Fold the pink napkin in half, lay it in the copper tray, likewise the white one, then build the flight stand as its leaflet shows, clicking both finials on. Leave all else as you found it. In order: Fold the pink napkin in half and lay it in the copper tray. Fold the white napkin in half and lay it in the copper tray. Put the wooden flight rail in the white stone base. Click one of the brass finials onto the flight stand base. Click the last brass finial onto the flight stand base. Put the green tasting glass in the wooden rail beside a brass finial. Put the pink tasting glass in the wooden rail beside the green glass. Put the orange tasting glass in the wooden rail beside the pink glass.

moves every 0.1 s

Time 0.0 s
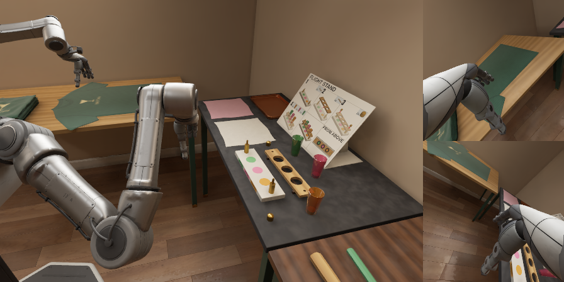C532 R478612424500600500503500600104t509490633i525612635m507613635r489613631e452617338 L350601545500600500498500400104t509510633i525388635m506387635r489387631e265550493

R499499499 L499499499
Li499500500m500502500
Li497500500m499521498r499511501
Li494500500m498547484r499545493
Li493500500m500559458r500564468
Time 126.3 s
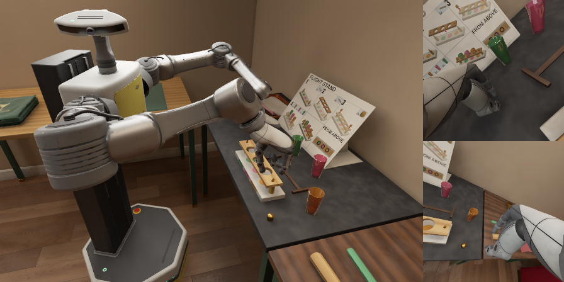C532 R541608388500600500598500482019t514526634i516576635m507547580r489544571e446556335 L568662505500600500400500494005t516467634i517438636m507453580r489457571e511580579

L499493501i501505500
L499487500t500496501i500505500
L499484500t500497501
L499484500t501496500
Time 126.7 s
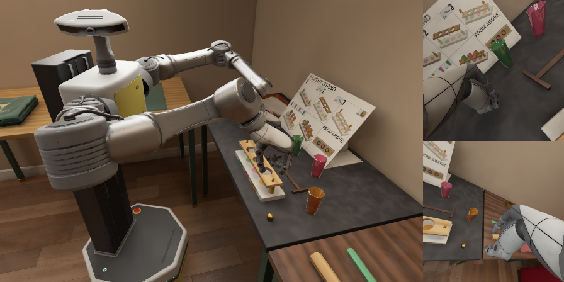C532 R541608389500600500598500482019t514526634i516576635m507547580r489544571e446556335 L568657505500600500400500494000t516462635i518444636m507453580r489457571e510577580

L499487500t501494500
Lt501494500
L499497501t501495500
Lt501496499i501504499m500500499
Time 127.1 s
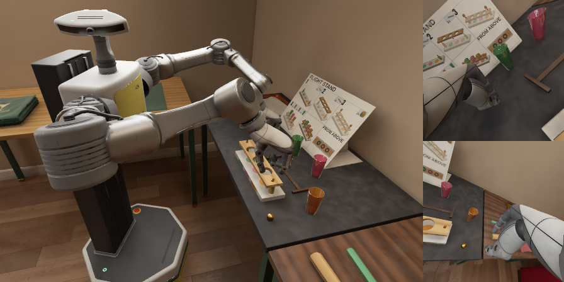C532 R541608388500600500598500482019t514526634i516576635m507547580r489544571e446556335 L568654505500600500400500494000t517457635i518444636m507453580r489457571e510576580

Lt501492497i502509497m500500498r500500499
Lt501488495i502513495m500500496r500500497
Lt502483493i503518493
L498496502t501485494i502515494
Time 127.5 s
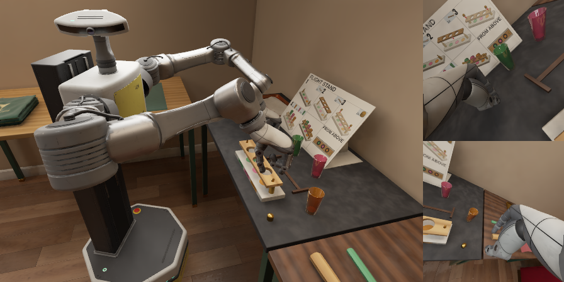C532 R541608388500600500598500482019t514526634i516576635m507547580r489544571e446556335 L568654505500600500400500494000t517456634i518445635m507453577r489457568e510576580

L496491506t500492497i501507497m500500501r500500501
L492483514t500499500i500497500m500500503r500500502
L487477523t499505500i498487502m500500504r500500503
L482473532t500501500i500497500
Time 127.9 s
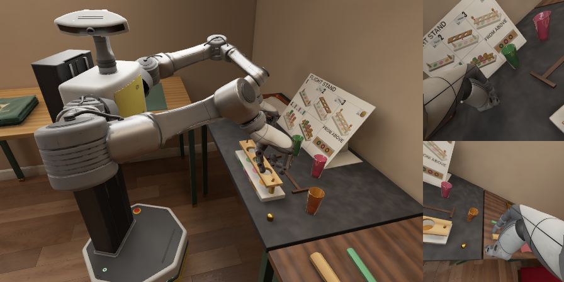C532 R541608388500600500598500482019t514526634i516576635m507547580r489544571e446556335 L564647512500600500400500494000t517459634i517439636m507453580r489457571e505572586

L479474538t499503500i499496500m500500501
L478477540t500501500
L479480539t499505500i499495500
L482483533t499508500i499492500
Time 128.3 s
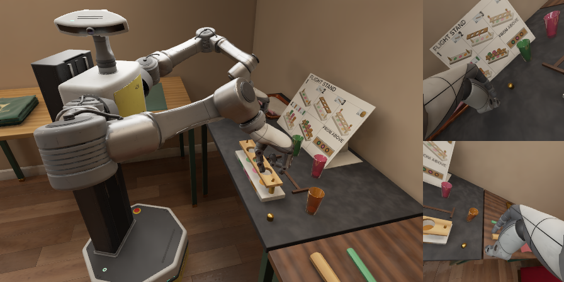C532 R541608389500600500598500482019t514526634i516576635m507547580r489544571e446556335 L557639526501600500400501494000t517461634i517438636m507453580r489457571e492566600

L487487524t498510500i499490500
L492492514t498511500i499488500
Lt498511500i499488500
Li500491500
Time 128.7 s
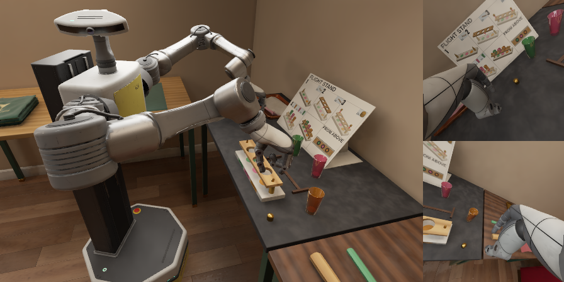C532 R541608389500600500598500482019t514526634i516576635m507547580r489544571e446556335 L553635533500600500400500494021t514475634i516423636m507453580r489457571e485564605

hold
hold
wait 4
L499499499
hold
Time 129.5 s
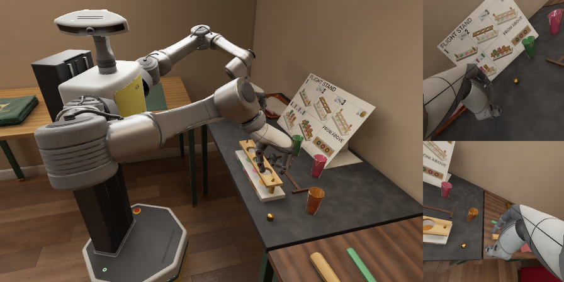C532 R541608389500600500598500482019t514526634i516576635m507547580r489544571e446556335 L553636533500600500400500494025t514478634i516420636m507453580r489457571e485564605

hold
hold
L503502496
L509507492
L517513486
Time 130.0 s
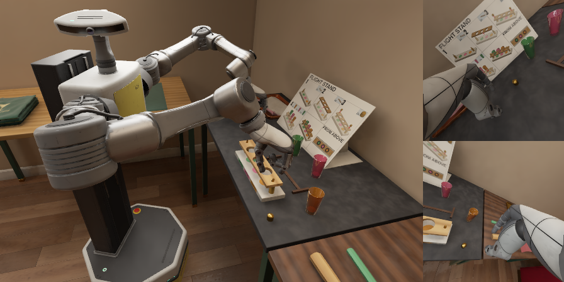C532 R541608389500600500598500482019t514526634i516576635m507547580r489544571e446556335 L555637531500600500400500494025t514478634i516420636m507453580r489457571e488565604

L524517481e527508477
L528520478e530512473
L529521477
L527525479
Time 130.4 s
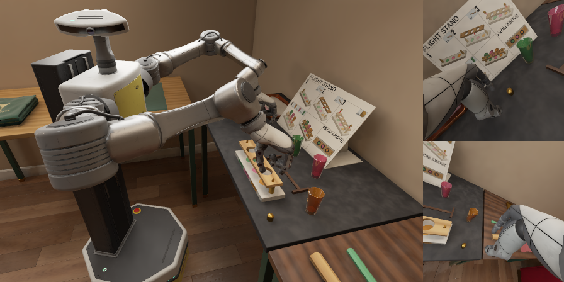C532 R542608389500600500598500482019t514526634i516576635m507547580r489544571e446556335 L566645523499600500400499494025t514478634i516420636m507453580r489457571e499570594

L523527482
L515529488
L509528493
L503522497
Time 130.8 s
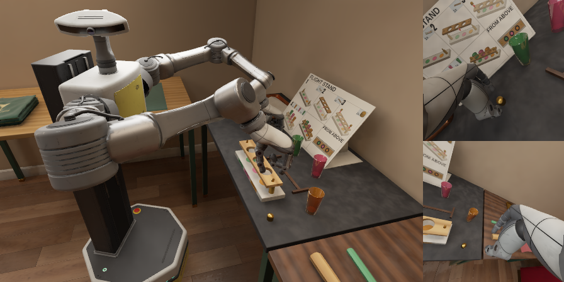C532 R542608389500600500598500482019t514526634i516576635m507547580r489544571e446556335 L573655517499600500400499494025t514478634i516420636m507453580r489457571e506577587

L500516499
L499508500
hold
L499500500
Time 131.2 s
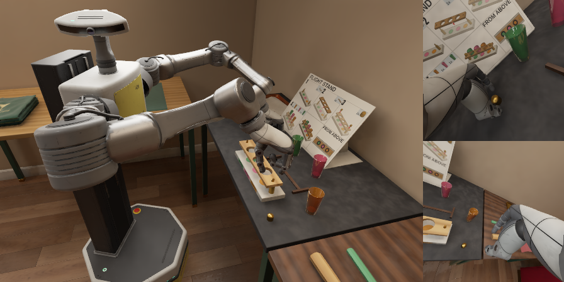C532 R541608389500600500598500482019t514526634i516576635m507547580r489544571e446556335 L574661517500600500400500494025t514478634i516420636m507453580r489457571e507579586

hold
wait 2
Lt501494500i500504500
Lt502492500i500507500
L498500501t502489500i500510500
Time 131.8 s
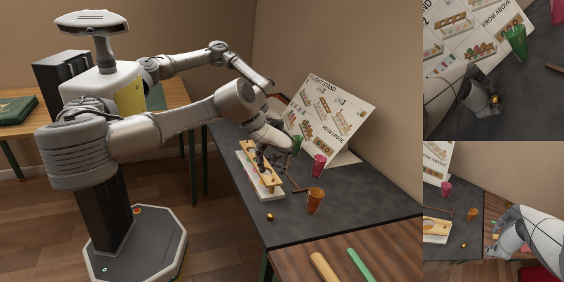C532 R541608389500600500598500482019t514526634i516576635m507547580r489544571e446556335 L574662516500600500400500494019t515473634i517423636m507453580r489457571e507579586

Lt501495500i500506500
Lt500501500i500506500
Li500506500
Li500506500
